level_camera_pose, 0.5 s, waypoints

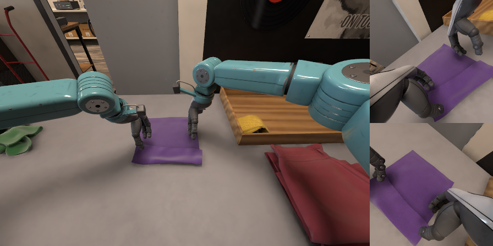R 28 384 356, -8 81 -59, -5 58 81, 49, tips 15 15 124, 21 79 125, 4 79 126. L -135 372 316, 16 95 -26, -5 -26 -97, 49, tips 15 -15 124, 21 -79 125, 4 -79 125. Base. Head 0 43. Camera 1280, 0 68 73, 100 0 0
R507596339492581441495558581049t500500500i500500500m500500500 L466593329516595474495474403049t500500500i500500500m500500500 B500500500 E500500

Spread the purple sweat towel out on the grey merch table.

R504595336489595470496530595050 L466596329515599492498492400050t500501500m500501500
